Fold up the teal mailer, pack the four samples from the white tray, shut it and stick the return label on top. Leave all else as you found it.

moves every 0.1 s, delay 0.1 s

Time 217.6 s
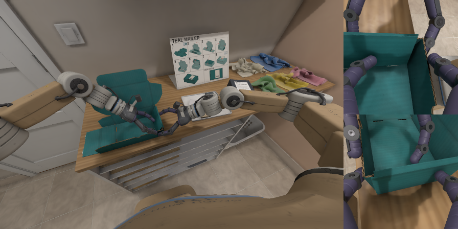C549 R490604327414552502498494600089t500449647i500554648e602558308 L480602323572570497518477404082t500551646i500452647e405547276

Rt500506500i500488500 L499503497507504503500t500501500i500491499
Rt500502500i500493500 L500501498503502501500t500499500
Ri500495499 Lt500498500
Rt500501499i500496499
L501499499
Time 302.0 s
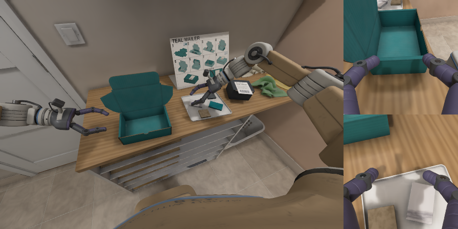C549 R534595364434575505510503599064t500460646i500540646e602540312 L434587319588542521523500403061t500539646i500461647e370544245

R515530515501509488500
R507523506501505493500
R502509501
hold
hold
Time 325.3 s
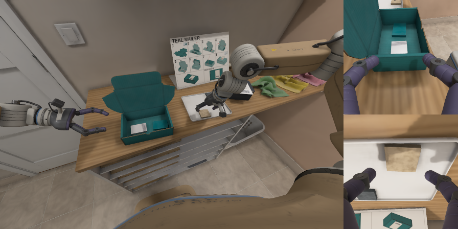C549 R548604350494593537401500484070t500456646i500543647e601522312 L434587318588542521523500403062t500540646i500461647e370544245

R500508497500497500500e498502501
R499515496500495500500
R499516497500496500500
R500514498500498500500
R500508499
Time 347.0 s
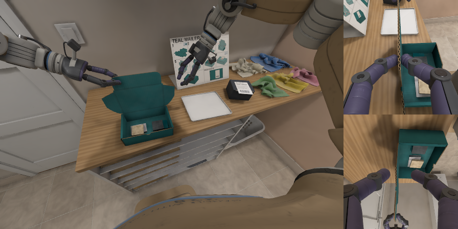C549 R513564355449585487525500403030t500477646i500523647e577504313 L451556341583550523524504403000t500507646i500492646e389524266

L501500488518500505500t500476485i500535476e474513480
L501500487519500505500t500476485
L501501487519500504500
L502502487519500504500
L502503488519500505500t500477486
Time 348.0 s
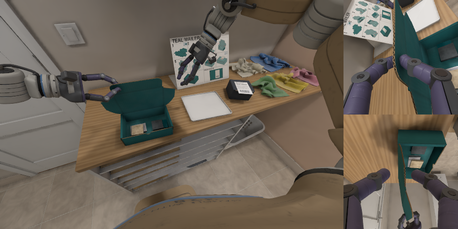C549 R513564356449585487525500403030t500476646i500523647e577504314 L453558332576537554519567428000t500505645i500492646e370538247

L501509493519500506500e494512487
L500510494519500506500
L500510494519500506500
L500511494518500506500t500480488i500538475
L500512496519500506500
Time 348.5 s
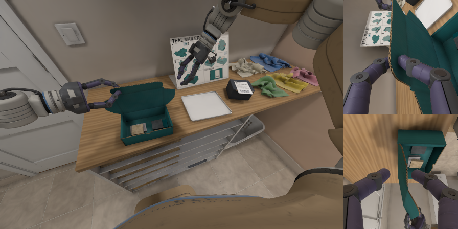C549 R513563356449585487525500403030t500476646i500523647e577504314 L454560329574524563513587452000t500503644i500490647e367545240

L499513497519500506500
L499514498519500506500
L499513498518499506500
L499512498518499505500
L499512498519500505500
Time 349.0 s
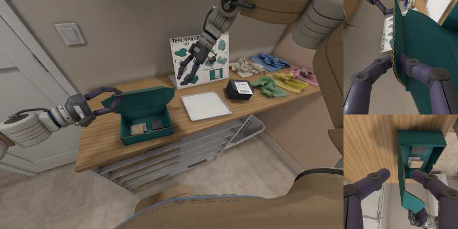C549 R513564356449585487525500403030t500476646i500523647e577504314 L454564328572506569504599488000t500503644i500490646e368554236

L499512499519500506500
L499512500519499506500e506515501
L499511500519499506500i500538473
L499511500519500505500
L498510501519500505500
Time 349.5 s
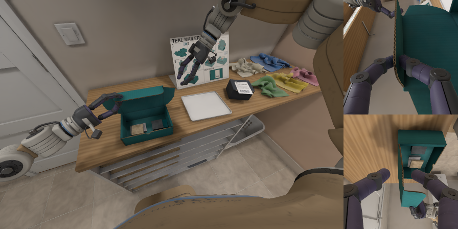C549 R513563356449585487525500403030t500476646i500523647e577504314 L454567328572490569496598518000t500504644i500491646e371562236

L498510502519500506500i500537475
L498510502518499506500
L499510501517499505500
L499507501511500503500
hold
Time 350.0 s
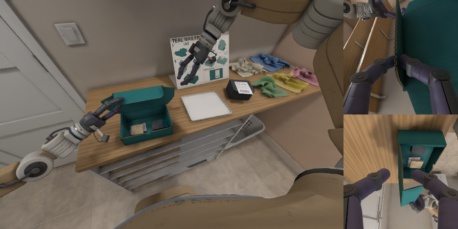C549 R513563356449585487525500403030t500476646i500523647e577504314 L454571329573475563488587548000t500504644i500491646e376569238

Li500538474
L499502499500499501500
hold
hold
L499499497492500498500t500485492i500530482
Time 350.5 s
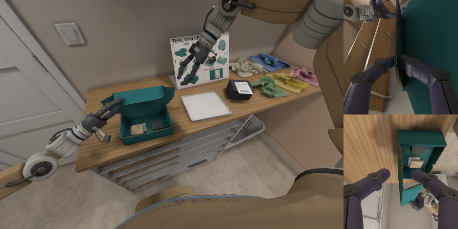C549 R513563356449585487525500403030t500476646i500523647e577504314 L454571329573474563487586550000t500504644i500491646e376569238

L500496496485499496500t500495497i500511495
L500494495481499495500t500501500i500499500
L498494493481499496500t500503500i500497500
L492494487484500496500t500505500i500496500
L485494481487500497500t500517501i500488499
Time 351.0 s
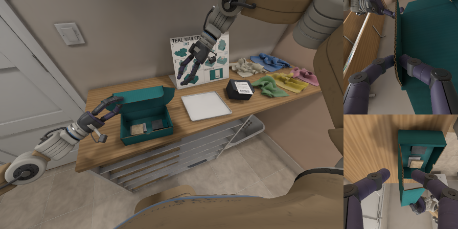C549 R513563356449585487525500403030t500476646i500523647e577504314 L453569327571487569493596526004t500506645i500486647e371563233

L481494479489502500500i500488498e484476479
L480494480492505503500t500511501i500489498e486474481
L481493487498508508500i500496499e489474488
L484493494502510513500t500502500i500502500e493478496
L487493499505511515500i500504501
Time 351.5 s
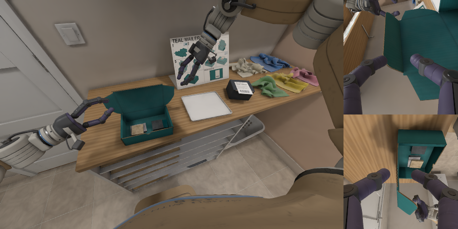C549 R513564356449585487525500403030t500476646i500523647e577504314 L444567319576500565488598514033t500523646i500472646e364551225

L490493500506511515500i500504501
L491493501507511515500
L491493502507511515500
L491493502507511515500
L491493502506511514500
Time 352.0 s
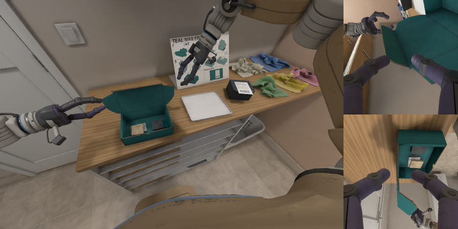C549 R513564356449585487525500403030t500476646i500523647e577504314 L438565319585515550467590529030t500523646i500477647e363544228

L491493502507511515500
L492493502507511515500
L493493502507510515500
L493494502506510515500
L493494502507511515500
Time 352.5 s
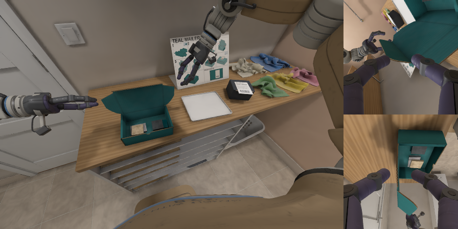C549 R513564355449585487525500403030t500476646i500523647e577504313 L433563321588531537453575547030t500523646i500477647e365534235

L493494503507511514500
L494495503507511514500
L495496504507510515500
L496497505507510515500
L496497505507511514500
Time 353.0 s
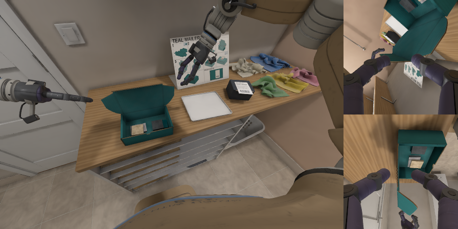C549 R513564355449585487525500403030t500476646i500523647e577504313 L429561323583551525448552567030t500523646i500477647e370523244

L496497506507511514500
L497498506507511515500
L498499507507511515500
L499500507508511514500
L499500508508511514500
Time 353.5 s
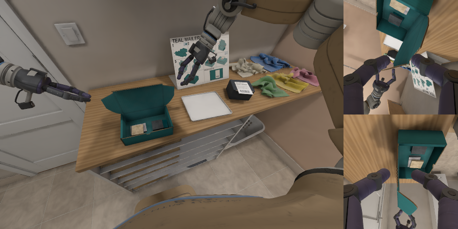C549 R513564355449585487525500403030t500476646i500523647e577504313 L427562326573566517452532582030t500523646i500477647e380511253

L499501508507511514500
L499502508507511514500
R500500498 L501503508508512514500
R494506497 L503505509508511514500
R487513496501499499500 L506508509507509514500
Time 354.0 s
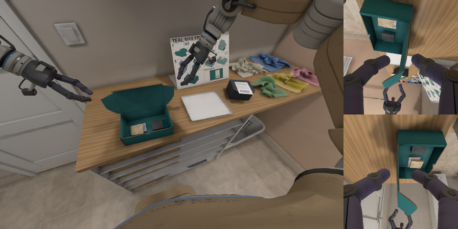C549 R512564355449585487524500403030t500476646i500523647e577504314 L426564331559580513466510593030t500523646i500477647e391503260

R484517496 L511513507505505510500
R483517496501499498500 L517519505503501507500
R483516495 L520521503501497504500
R484515496 L519520502500496502500
R491509497 L512512500
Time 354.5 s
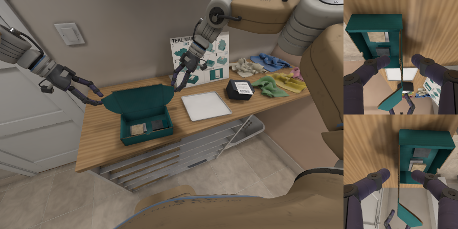C549 R504573354451586487526500403030t500476646i500523647e571509316 L433573335548586516469500595030t500524646i500477647e395504264

hold
R501499497500500499500
hold
R500499498
L500499499
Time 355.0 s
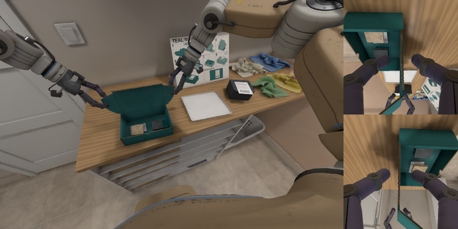C549 R502575354452587487526500403030t500476646i500523647e570509316 L435575335548586516468500595030t500524646i500477647e394505264

Rt500505500i500495500 Lt500495500i500505500
hold
Rt500505500i500495500 Lt500495500i500505500
Rt500505500i500495500 Lt500495500i500505500
Rt500505500i500495500 Lt500495500i500505500
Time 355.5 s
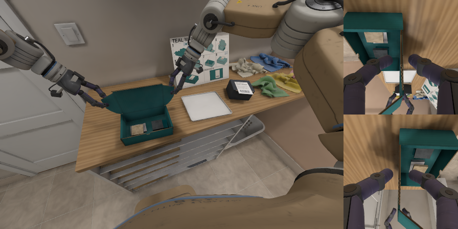C549 R502575354452587487526500403020t500482646i500518647e570509316 L435575335548586516468500595020t500518646i500482647e394505264

Rt500505500i500495500 Lt500495500i500505500
Rt500505500i500495500 Lt500495500i500505500
Rt500505500i500495500 Lt500495500i500505500
Rt500505500i500495500 Lt500495500i500505500
Rt500505500i500495500 Lt500495500i500505500
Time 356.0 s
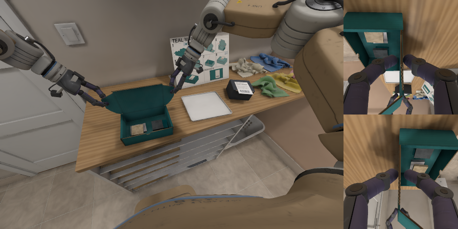C549 R502575354452587487526500403005t500490646i500511647e570509316 L435575335548586516468500595004t500510646i500489647e394505264

Rt500505500i500495500 Lt500495500i500505500
Rt500505498i500493497 Lt500496498i500507497
Rt500514492i500479488 Lt500487492i500521488
Rt500522486i500467478 Lt500478487i500533478
R501499498500501500500t500525484i500465475 L501498498500498501500t500476485i500535475
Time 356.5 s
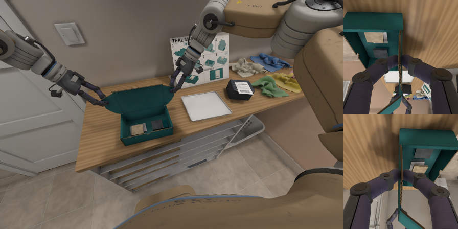C549 R502575354452587487526500403000t500494646i500507646e570510316 L435575335548586516468500595000t500506645i500493646e394505264

R501499495500508500500i500465476 L502498495500492501500i500535476
R502499491500515500500 L503498491500485501500
R502498489501518499500e524503499 L505498489499481501500e488498489
R502498489501518499500 L505498490499481501500e492497491
R501498490500518499500 L506498491500481501500
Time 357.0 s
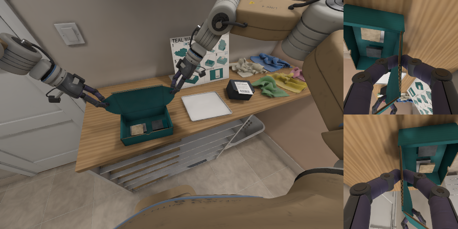C549 R503575351451587499502500400000t500494645i500507646e580511316 L436575332541587527445500584000t500506645i500493646e389504259

R500499490499518500500 L506499492500481501500
R499499490500519500500 L507499492499481500500
R498499489500519500500 L507499492499481500500
R497499489500518499500 L508499493500481500500
R497499490500519499500 L508499493500480501500
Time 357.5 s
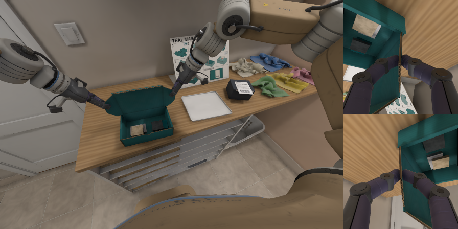C549 R503575347455588515470500405000t500494645i500507646e585512315 L438575329529588538420500560000t500506645i500493646e387503257

R496499490500519500500 L509499494500481500500
R496499490500519500500 L510499495500481500500
R495499491500518500500 L510500495500481500500
R495499492500518500500 L509500495501481500500e518492510
R494500492500518501500 L509500495501481500500
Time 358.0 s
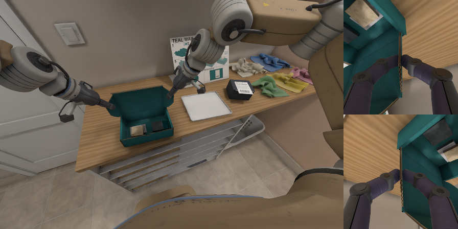C549 R501575343463588530437500422000t500494645i500507646e580510316 L442576327512587547403500526000t500506645i500493646e392500260

R494500491500518501500e480490499 L509500495500481500500
R494500491501519500500e477486497 L510500496501481500500
R493500492501519500500e473483495 L510501497502480500500
R493500492501518501500e471483493 L511501496502480500500
R493500492501518501500e470483492 L512501496502481500500
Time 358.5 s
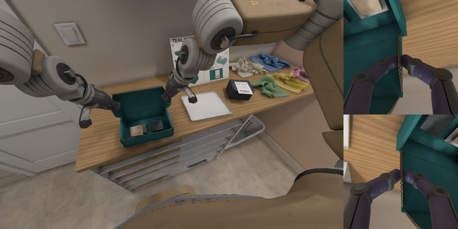C549 R499576341472587541417500444000t500494645i500507646e569503314 L446576326497586551400500494000t500506645i500493646e404497266

R493500492502519501500e467483490 L514502497503481501500e537495513
R492501492502518501500e465484488 L514503498503483501500e542491509
R490501491503518501500e461486485 L511502497502489501500e531493505
R489501492504517501500e461489484 L506501498e513499502
R491501494503511501500e472494488
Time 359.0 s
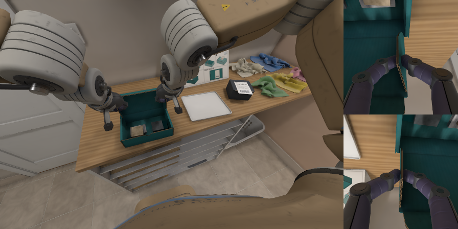C549 R495577338486584552403500474000t500494645i500507646e552495307 L450577325484584552404500470000t500506645i500493646e419493269

R496500497501504500500
hold
R500500498
hold
Rt500520489i500471482 Lt500481489i500529482
Rt500508497i500488495 Lt500492497i500512495
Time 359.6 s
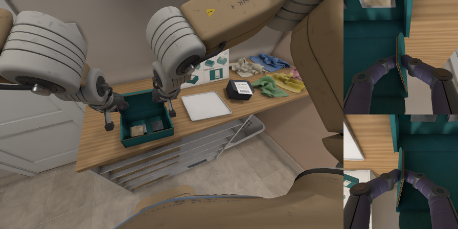C549 R494577337487583554402499478000t500493646i500507646e549494306 L450577325484584552404500471000t500507645i500493646e419493269

Rt500499500i500501500 Lt500501500i500499500
Rt500497500i500503500 Lt500503500i500497500
Rt500496499i500505499 Lt500504500i500495500
Rt500485499i500516500 Lt500515500i500484500
Rt500470499i500526501 L501500499500500500500t500530499i500474500
Rt500466498i500525501 Lt500533497i500475500
Rt500473497i500516500 L500499498t500527496
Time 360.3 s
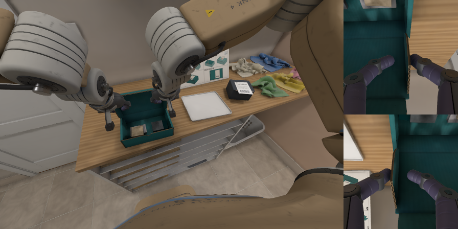C549 R494577337487584553403500477042t500468646i500527647e549494306 L450577325484584552404500471042t500532646i500474647e420493269

Rt500488498 Lt500511499
R501497499t500505501 L500497498t500495502
R506490495499499502500t500510502e512492498 L498490493500501497500t500490503
R511482490497498505500t500509502e526486498 L496481486501502494500t500490502
R514476489496498508500t500505501 L494477483501502491500t500493501
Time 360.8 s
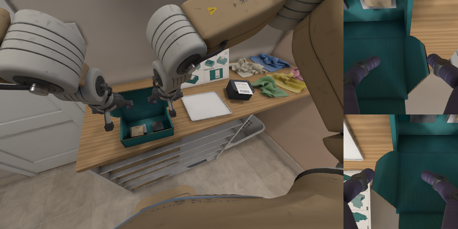C549 R495575336485584552403498476063t500458645i500538646e554491305 L450575323487584552404503472063t500542646i500462646e415491266

R516476491495497511500 L491476484501503489500t500498500
R515481499493496513500 L487481490501504486500
R513486506492495514500 L485486497502504484500
R512490510492494516500 L484491501502504482500
R512492512492494517500 L484493503502505482500
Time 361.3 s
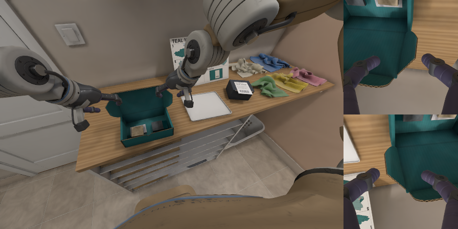C549 R502565336461583540409471471060t500462646i500538646e582495308 L444566319513582555407529479060t500538646i500462646e390495254

R512494512492495516500 L484493503502505482500
R511494513492495516500 L484493504502505482500
R510494513492495516500 L483494504502505482500
R510495512493495516500 L484495504502505482500
R508496511493495517500 L487496505502505482500
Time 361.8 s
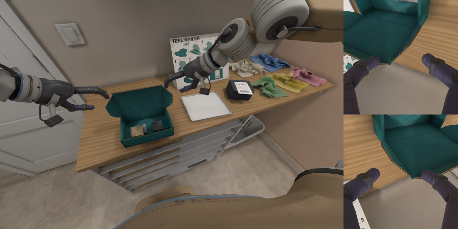C549 R507563341437574526422445469060t500462646i500538646e605510306 L437563322540573555418555487060t500539646i500462646e371511240

R504498511492494517500 L491498506502505482500
R495502509492494516500 L500502509503505482500e492523495
R486506505493495515500 L508506511503504483500e497520503
R480510501494496514500e495519508 L515510512502504485500
R478511499495497513500 L519511512502504486500
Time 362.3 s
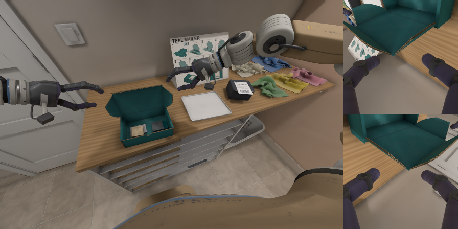C549 R504563346417555511444422472060t500462646i500538646e609522307 L436564327565555553438578495060t500539646i500462646e367522238

R485507499497498509500 L514507507502502491500
R494503498 L506503502
L502499498
R501499498500500500500 L501499498500500500500
hold
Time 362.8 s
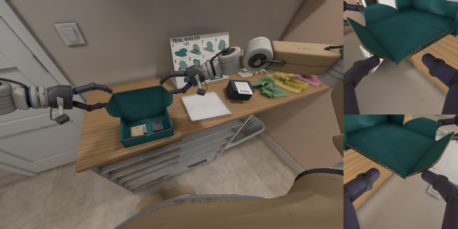C549 R499566346412547507453416473060t500462646i500538646e608526309 L441566329571547552446584498060t500539646i500462646e368526241

R500499499
hold
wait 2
L501498500
hold
hold
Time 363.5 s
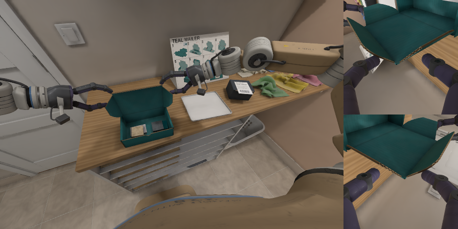C549 R499566346412547506453416473060t500462646i500538646e608526309 L441566330571547552446584498060t500539646i500462646e368526241

hold
R497501487500501497500 L509501490498499502500
R493503476499502495500 L518504482497498504500
R486505473499502496500 L525505483497498503500
R483506476500500498500 L526507489498500502500
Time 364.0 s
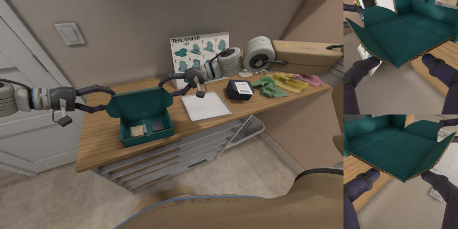C549 R497568340414551508449418475061t500461646i500538646e607525309 L446568325569551552443582495060t500539646i500462646e368525241

R489509480503494498500 L519509490501506503500
R497511482507488497500 L512511486505511506500
R503511482509485497500 L507511483506514507500
R504511482509485497500 L506511483506515508500i500501501
R504511485508485495500 L505511486504515509500
